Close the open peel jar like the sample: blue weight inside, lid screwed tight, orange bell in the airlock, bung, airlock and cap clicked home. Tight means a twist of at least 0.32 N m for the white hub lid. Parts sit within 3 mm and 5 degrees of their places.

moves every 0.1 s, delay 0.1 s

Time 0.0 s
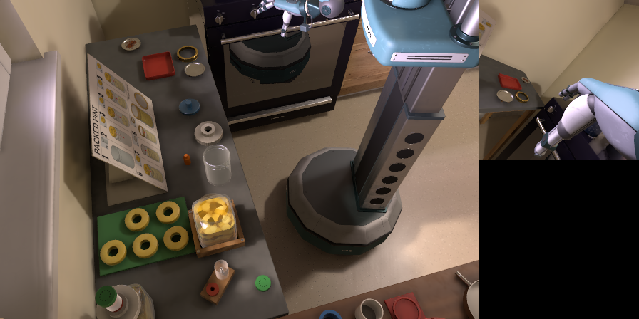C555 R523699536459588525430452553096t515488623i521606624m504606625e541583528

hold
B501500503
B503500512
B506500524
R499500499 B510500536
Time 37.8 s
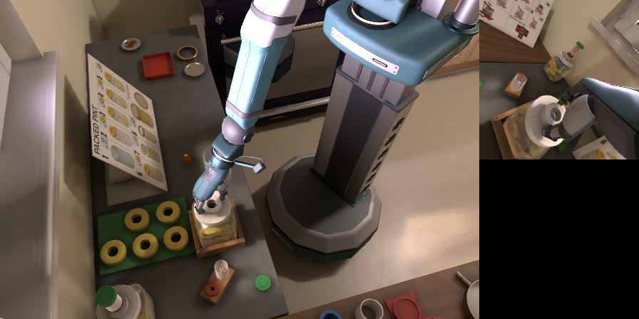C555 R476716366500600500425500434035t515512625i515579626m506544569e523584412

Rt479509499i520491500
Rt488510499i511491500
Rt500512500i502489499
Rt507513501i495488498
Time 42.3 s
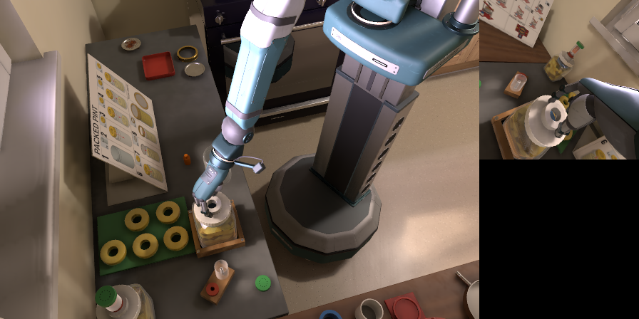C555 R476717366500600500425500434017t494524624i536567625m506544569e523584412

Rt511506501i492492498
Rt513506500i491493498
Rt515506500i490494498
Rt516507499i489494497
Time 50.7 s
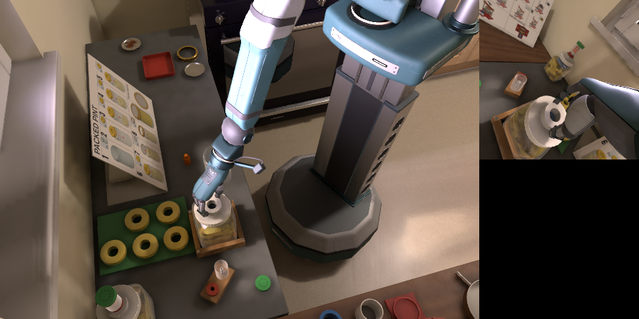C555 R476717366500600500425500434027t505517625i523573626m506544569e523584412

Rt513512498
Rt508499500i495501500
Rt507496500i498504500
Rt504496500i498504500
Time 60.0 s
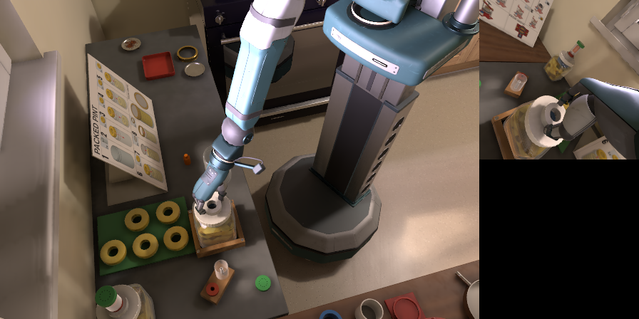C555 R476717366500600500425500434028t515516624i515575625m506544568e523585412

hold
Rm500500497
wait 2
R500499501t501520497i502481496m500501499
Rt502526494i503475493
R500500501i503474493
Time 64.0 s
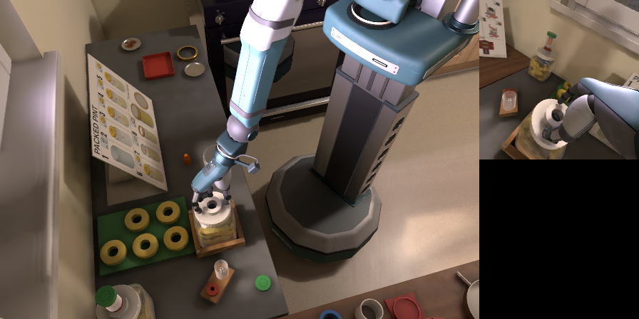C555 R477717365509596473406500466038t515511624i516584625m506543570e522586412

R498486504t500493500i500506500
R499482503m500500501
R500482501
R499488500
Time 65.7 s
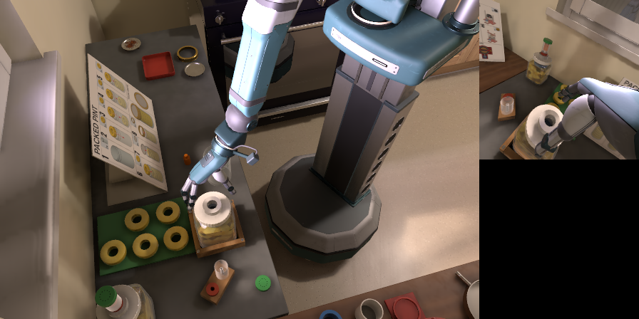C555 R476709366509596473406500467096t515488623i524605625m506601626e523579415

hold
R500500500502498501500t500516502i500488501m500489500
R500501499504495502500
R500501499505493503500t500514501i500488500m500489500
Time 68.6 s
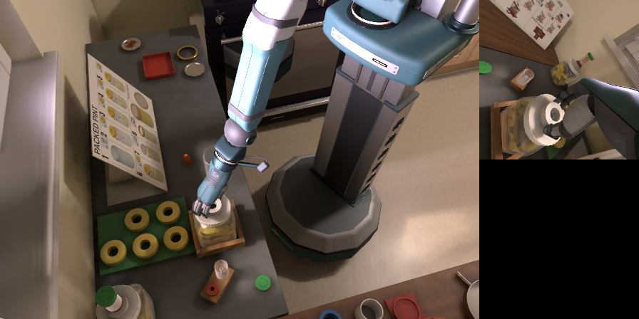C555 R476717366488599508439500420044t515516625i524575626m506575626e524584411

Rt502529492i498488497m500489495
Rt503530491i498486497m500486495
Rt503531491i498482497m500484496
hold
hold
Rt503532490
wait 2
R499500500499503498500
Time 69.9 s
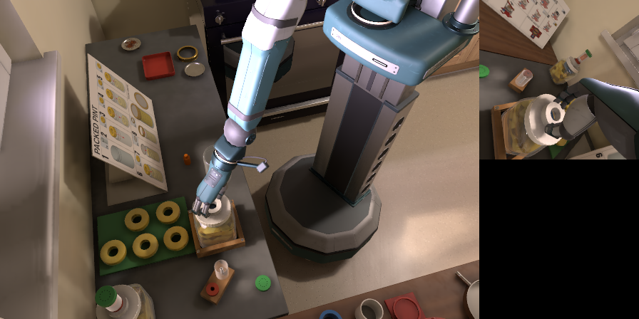C555 R476717366493600506435500424042t513519624i524575626m506575625e523584411

R499499502496508496500
R498499502496508496500t508532491i497485496m499484495
R498500502496508496500
R498499503496508496500t512532491i497485496
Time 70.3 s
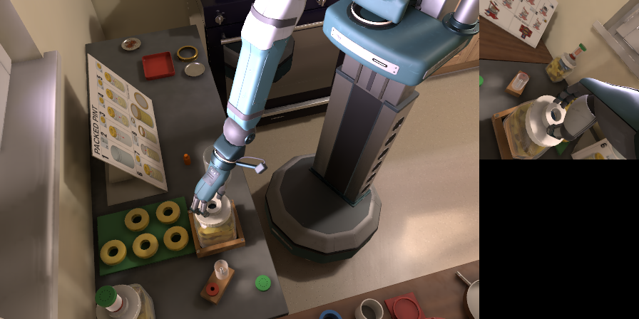C555 R476717366498600501426499432041t509519624i525574626m507575625e523584411

R498499503496508496500
R498499503497507497500t515532491
R498499503498505498500
R498499503498504498500t518532491
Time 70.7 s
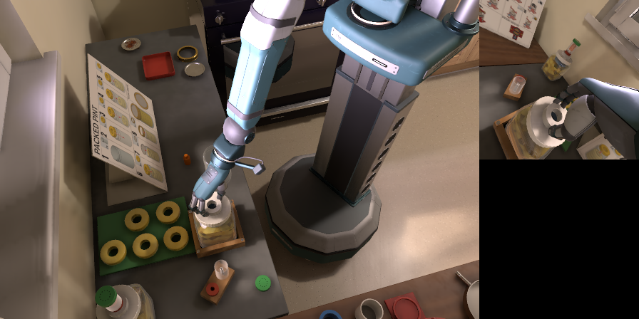C555 R477717365503600495420499440040t507519624i525573625m506575625e523585412

R497499503498504498500
R497499504498505498500t520533490i497485496
R498499504498505499500
R498499503498504499500t522533490i496484496
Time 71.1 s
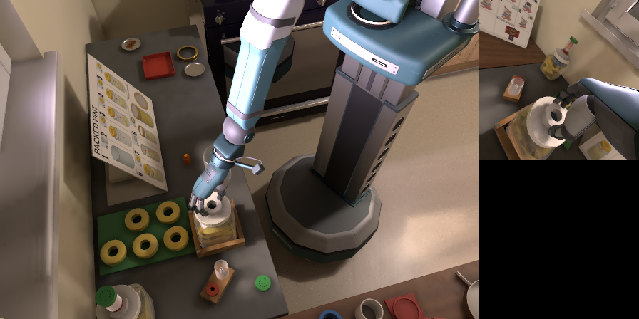C555 R477717366505600493418500443040t506519624i525574625m506575625e522585412

R498499503498504499500
R498500503498504498500
R498500503498505498500t524533490
R498500503498505498500
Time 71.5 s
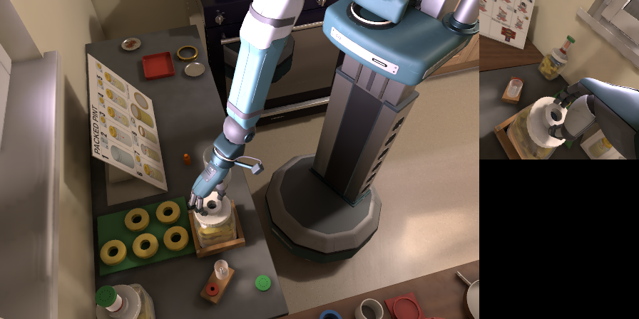C555 R477717366505599491416499446040t506519624i524574625m506575625e522585412

R498500504498504499500
R497500504498504499500
R497500504498504498500
R497500504498504498500
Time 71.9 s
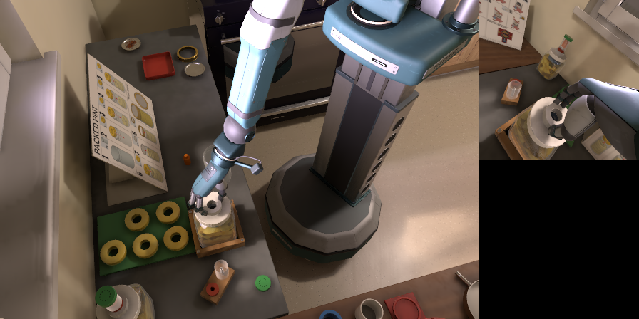C555 R477717365506599488414499449041t507519624i524574625m506576625e522585412

R497500504498504499500
R498500504498504499500
R500500500500500500500
hold
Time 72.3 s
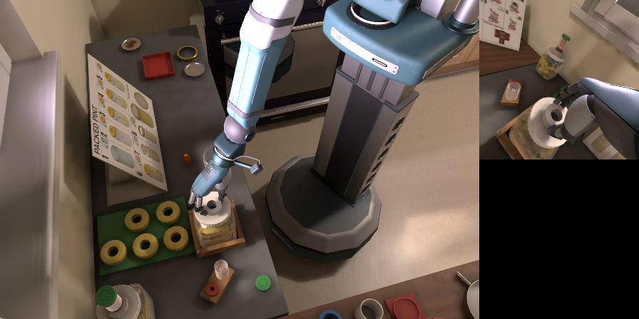C555 R477717365507599486413499451041t507519624i524574625m507576625e522585412

hold
hold
R499500501
R501500499500500500500
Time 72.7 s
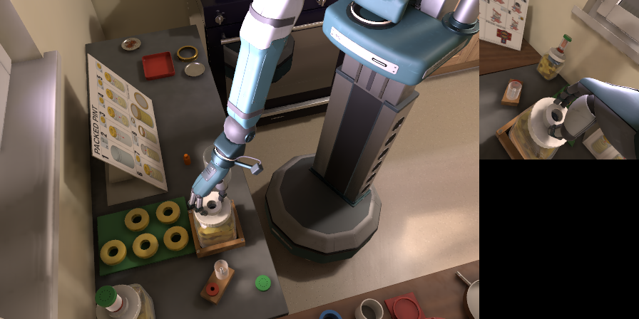C555 R477717365507599487414499449041t508519624i523574625m506576625e522585412

hold
Rt510531491i499485496
hold
R500500500
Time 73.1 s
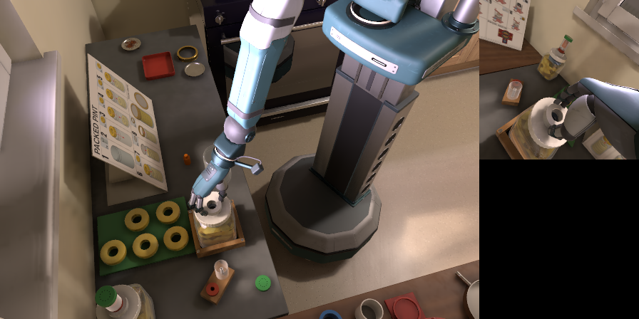C555 R477717365506599488414499448041t507519624i523574625m506576625e523585412

Rt507516498i499493499m500492498
Rt501500500i499500500m500500501
Rt501498500i499503500m500502500
R500500500t502496500i500504500m500504500
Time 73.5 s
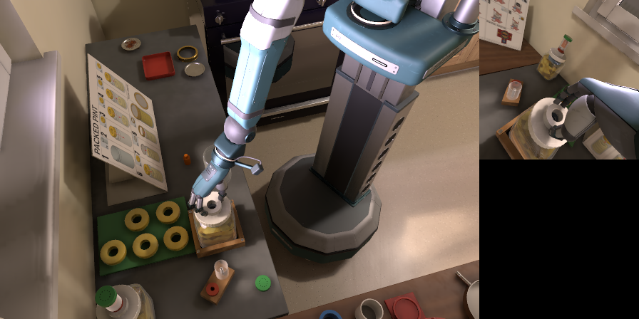C555 R477717365507599488414499449042t505518623i524574625m506577625e522585412

Rt505489500i500510500m500510499
Rt508489501m501511500
Rt507493501i500506500m501504500
Rt505499501i500501500m501499500
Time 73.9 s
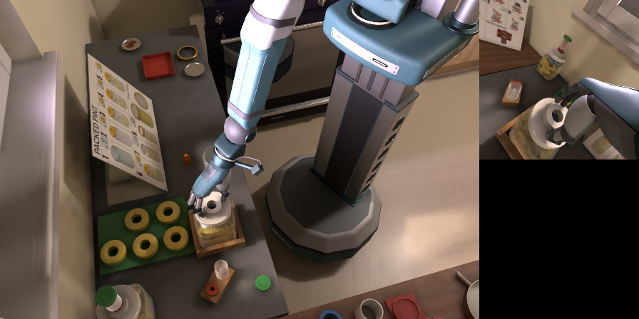C555 R477717365507599488414499449060t509509624i523583626m506586625e522585412

Rt503502500
hold
hold
hold
R501489499
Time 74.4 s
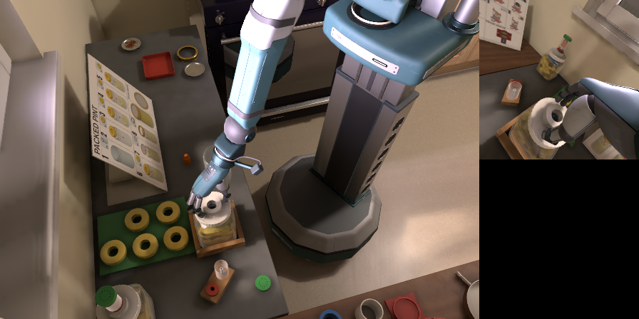C555 R477717365507599488414499449061t515509624i523584626m507585625e522585412

R501479496501498501500t500504500i500496500m500495500
R504477486503492503500t501508500i500497500m500496500
R507483478505487505500t500504500i500497500
R508490473506484506500t501510499i500495499m500495499
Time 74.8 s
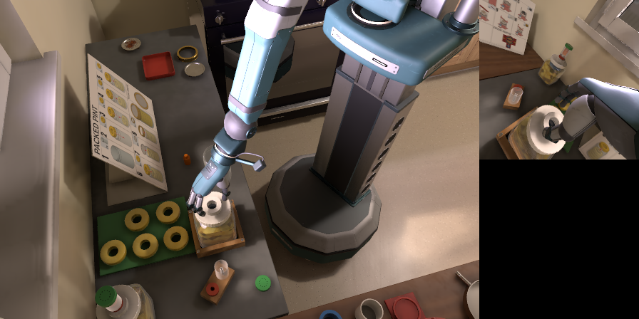C555 R478710361505599491418498443053t515513624i523581626m507581625e525580412

R508495471506483507500t500499500i500499500m500499500
R509498472506483507500
R509500472506483507500
R510504471506483507500
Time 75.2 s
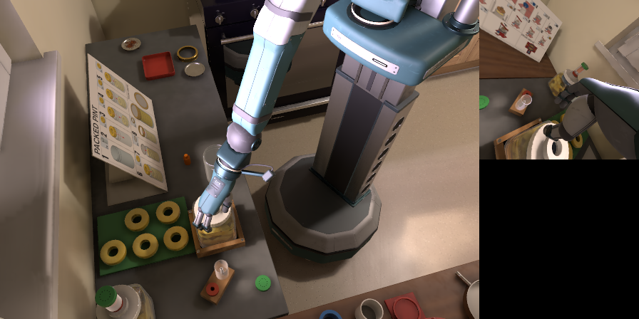C555 R481708350496600500435497424050t515515624i523580625m507580625e529580408

R510508471505483508500
R510515471505483508500
R510523472505483508500
R508533473505485508500
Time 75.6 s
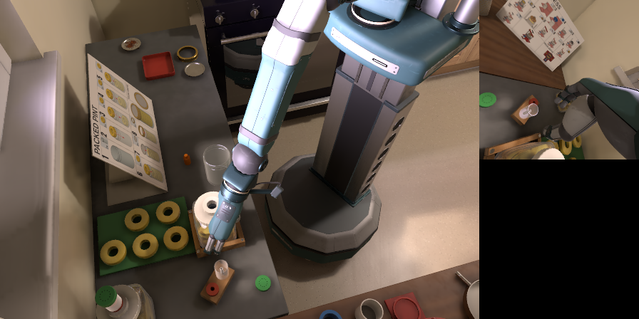C555 R484713338483598506457498410052t515514624i523580626m507580625e532586402

R506539477504487507500
R502536486502492505500
R499528495
R499516499
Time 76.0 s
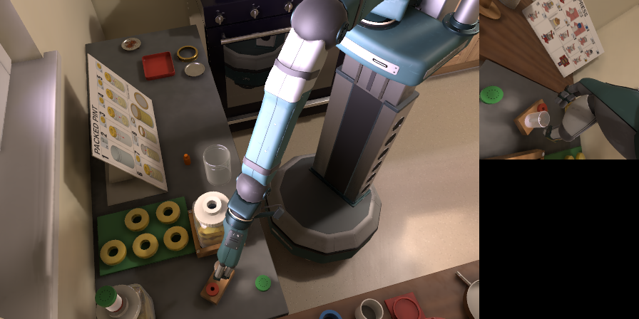C555 R485728330474596508472500404052t515514624i523580626m507580625e533601396

hold
R500500500500500500500
hold
hold
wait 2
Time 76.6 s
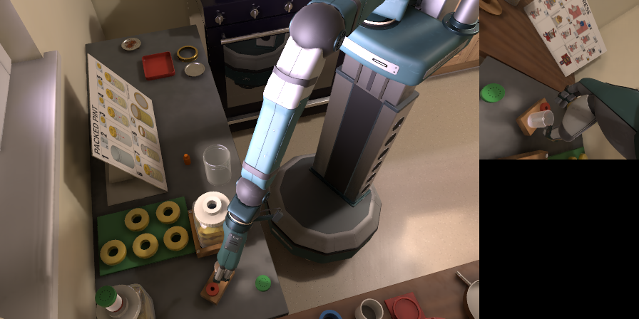C555 R485730330474596507472500404052t515514624i523580626m507580625e532606395

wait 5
R499500500
hold
hold
hold
R497510500
R494521500500501500500t500505500i500495500m500495500
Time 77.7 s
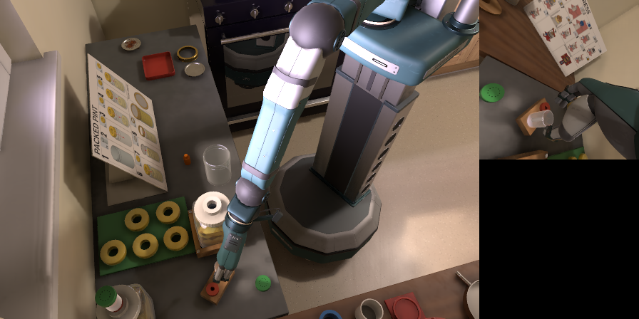C555 R485730330474596507472500404052t515514624i523580626m507580625e532606395

R493525501t500507500i500497500m500497500
R494521502500501500500t500504500i500496500m500496500
R497512501t500509499i500495499m500495499
R499504500t500499500i500499500m500499500
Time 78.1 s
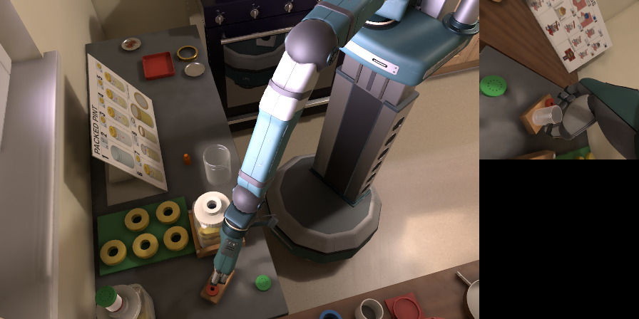C555 R482739331475596508470500405043t515519624i523577626m507577625e531615396

R500500500t500499500
hold
Rt500505500i500494500m500494500
R500500500t500511500i500488500m500488500
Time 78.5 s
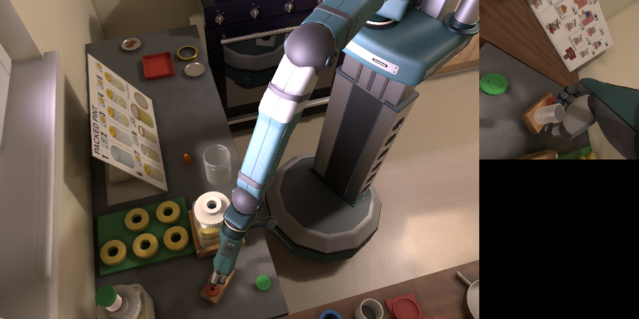C555 R482740331474596508470500405041t515519624i523575626m507575625e531616396

Rt500511500i500487500m500488500
Rt500498500i500499500m500489500
Rt501510497i499495498m500498498
Rt502523494i499491497m499494496
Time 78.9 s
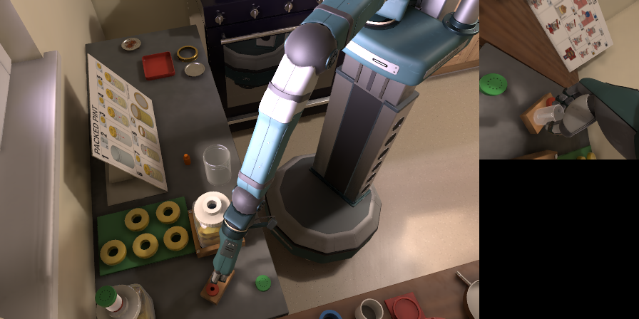C555 R482740331474596508470500405031t515522625i524568626m507566626e531616396

Rt502525493i499491497
Rt502521495
Rt503521494i498489497m500491497
Ri498488497m500490496
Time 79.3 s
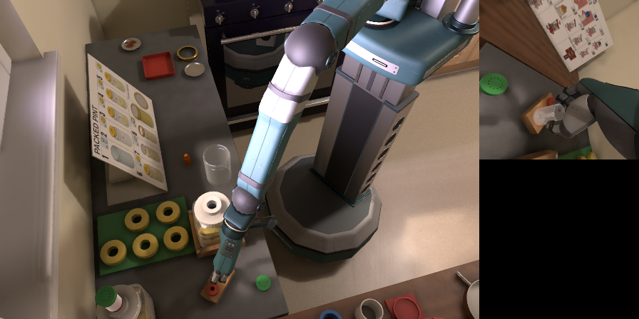C555 R482740331474596508470500405029t515525624i524569625m506568625e531616396

Rt503522494
Ri499487497
Rt502523493
R500499500t502524493m500490496
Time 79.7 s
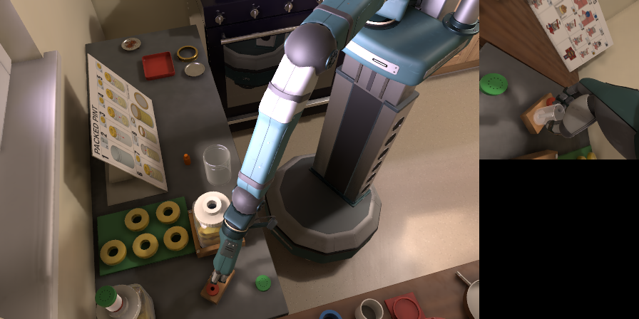C555 R482740331474596508470500405029t515524624i524569625m506567625e531616396

R500491500i498487496m499489496
R500482500t503525492
R498476497t503526492i497486496
R496475493m500489496
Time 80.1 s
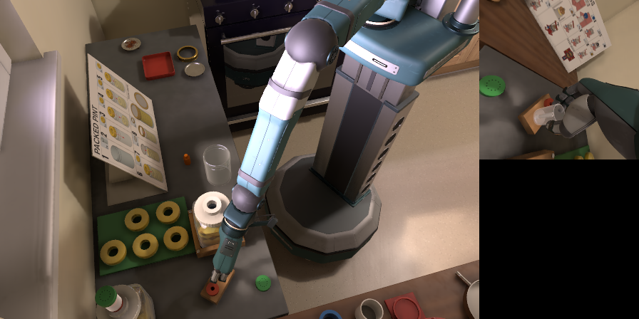C555 R482737331474596508470500405028t515524624i525568625m506567625e531613396

R492483485t503527492
R488492478500499500500t503527491m500488496
R488499478t503528491i498485496
R490500481m500488495
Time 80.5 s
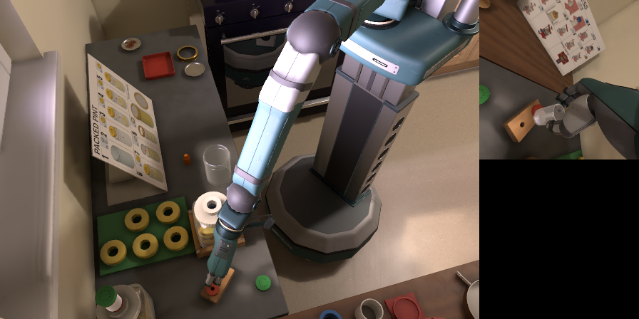C555 R479729325474596508471500404028t515524624i524568625m506567625e531611395

R494501489t504529490m500487495
hold
hold
hold
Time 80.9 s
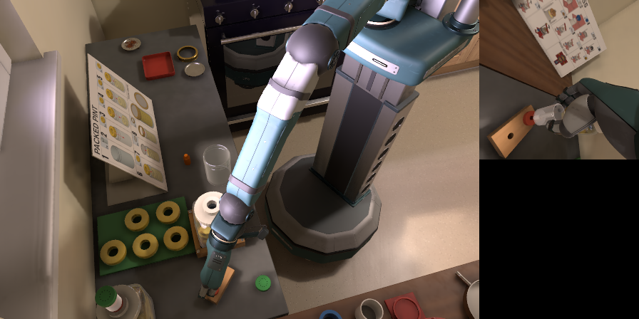C555 R476730320474596508471500404028t516525624i524569626m507567625e532616395

hold
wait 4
R500501500t502530490i498483495
R501503499t502531489m499486494
R501505499
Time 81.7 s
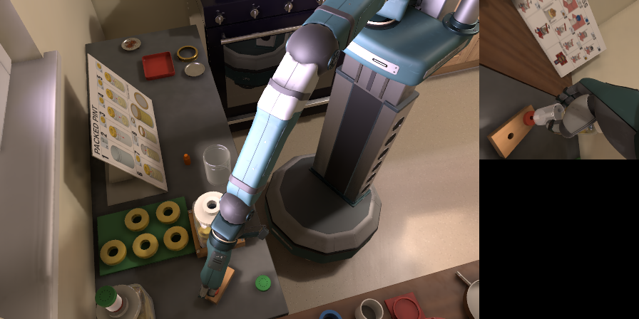C555 R476730320474596507471500404028t516525624i524568626m507567625e532616395

R501506500t503531489
R500506500
R500505500
R500505501
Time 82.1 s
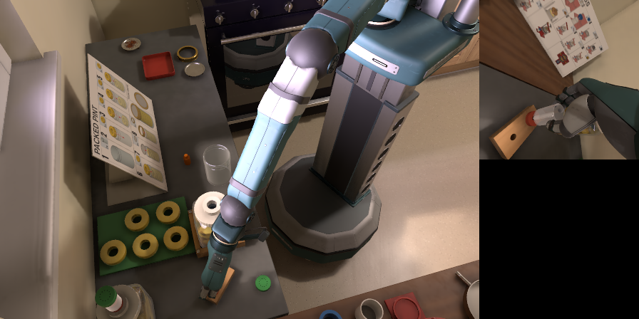C555 R476733319474596507471500404028t515525624i524568626m506567625e532619395

R499505502
R499506502
R499506501
R500505501
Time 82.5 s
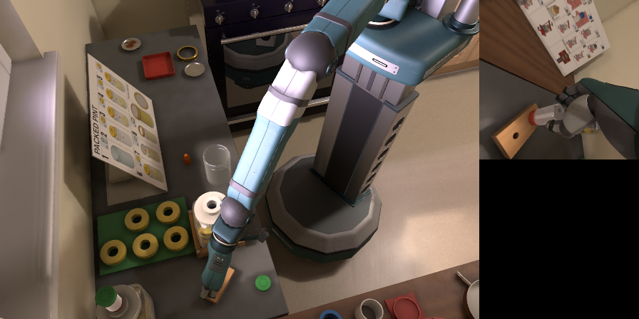C555 R476735320474596508471500404028t515525624i524568626m506567625e532621395

R500505501
R500506500
R500506500
R500506500
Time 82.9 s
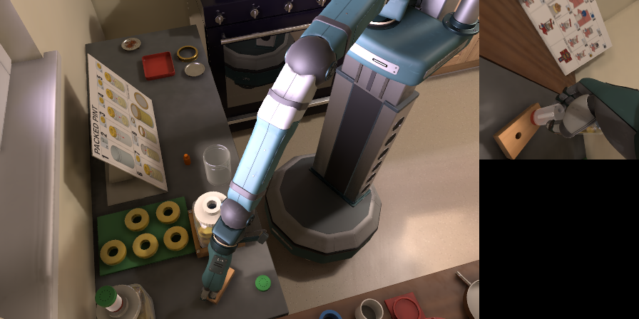C555 R476737320474596507471500404028t514525624i524568626m506567625e532623395

R500508500
R500510501
R501512501
R501513501t506531489
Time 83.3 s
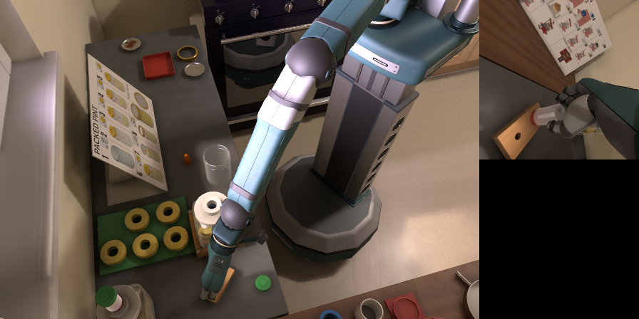C555 R476738320474596507471499404028t513525624i524568625m506567625e532625395

R501515501t505531489
R500501500
hold
R500503500500500500500
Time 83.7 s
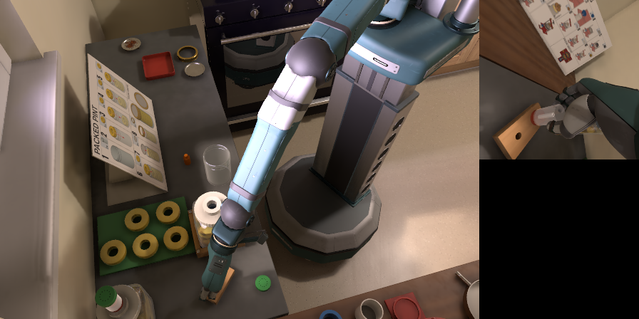C555 R476737320474596507471499404028t514524624i524567625m506566625e532625395

hold
hold
hold
R501492501t504528491i498486496m500488496
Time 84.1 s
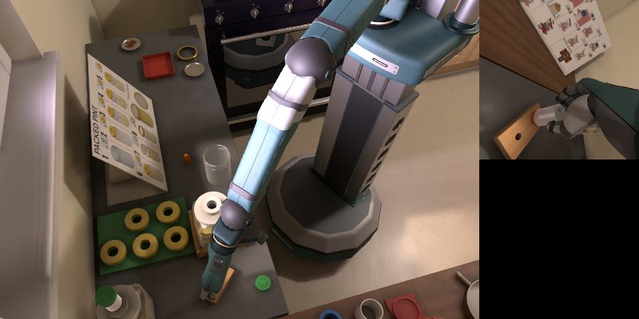C555 R476738320474596507471499404028t513524624i524567625m506567625e532625395

R501479502t504524494i498488497m500490497
R500464505t503520495i498490497m500491497
R501455511500501500500t502517496i498491498m500492497
R503451518t502516496i499492498m500493497
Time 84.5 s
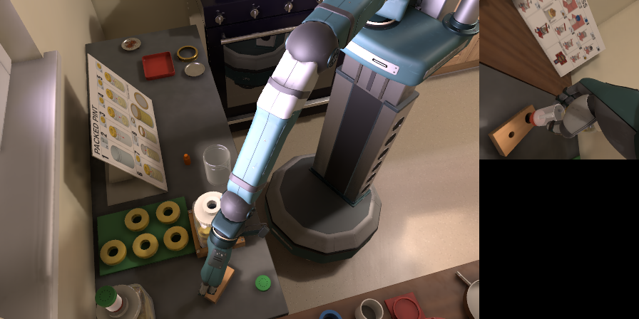C555 R476727321474596507471499404029t514524624i524568625m506567625e531615395

R504451524501502499500t502515497m500494498
R504451528501503499500t501514497i499493498
R504451531t501513497
R504453533501503500500m499495498
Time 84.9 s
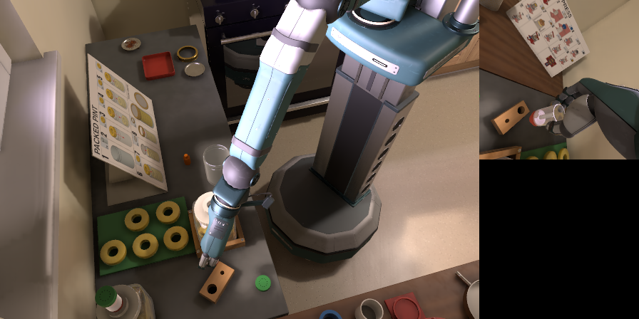C555 R478707332474596508468499405029t514523624i524568625m507567625e532591400

R503456535501504499500t501512497
R502466541501505499500
R501478548501505500500i499494499
R496494551501507500500t501512498
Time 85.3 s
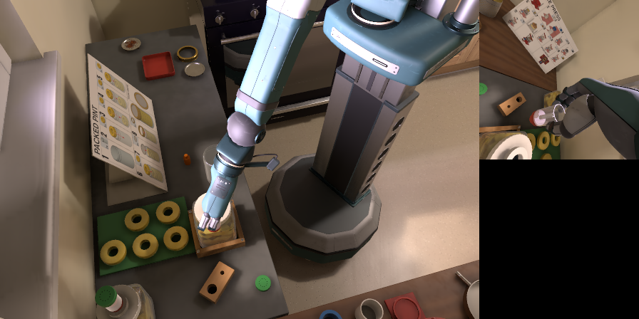C555 R480690347475596509463499407029t514523624i524568625m506567625e535570409

R491507549501508499500
R491516535501506500500
R493518520500503500500
R496512509
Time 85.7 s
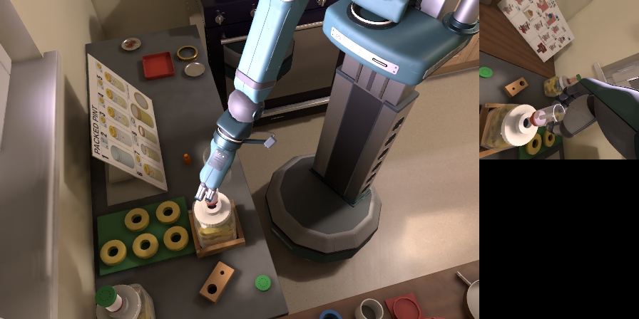C555 R477694364476596511455499411030t514523624i524568626m506567625e533566416

R499504504501501500500
hold
hold
R499500500500500500500
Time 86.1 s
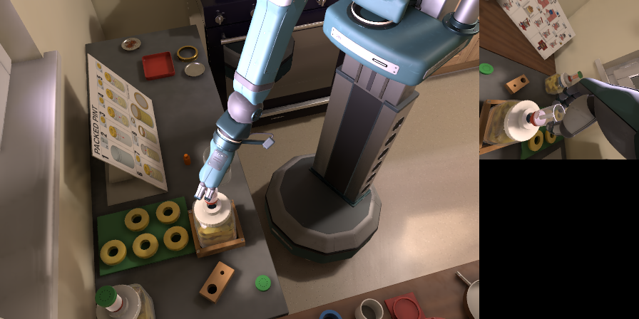C555 R477696366476596512454500411030t514523624i524568626m506567625e531567416

hold
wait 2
Rt500511498
hold
hold
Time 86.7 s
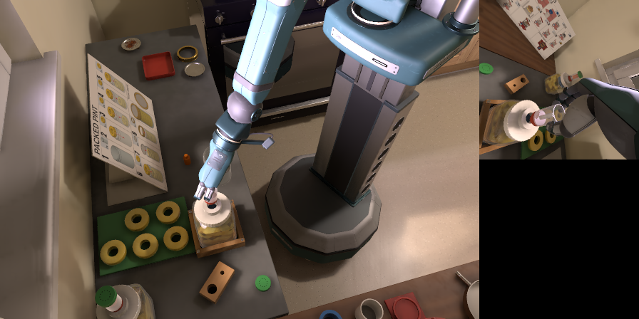C555 R477696366476596512454500411030t514523624i524568626m506567625e531567416

hold
R501504499
R502508498
R501509498
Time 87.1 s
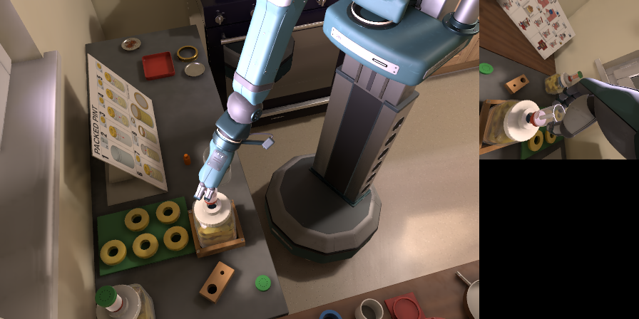C555 R477696366476596512454500411030t513523624i524568626m506567625e531568416

R500508500
R499508501
R498507500
R499509500
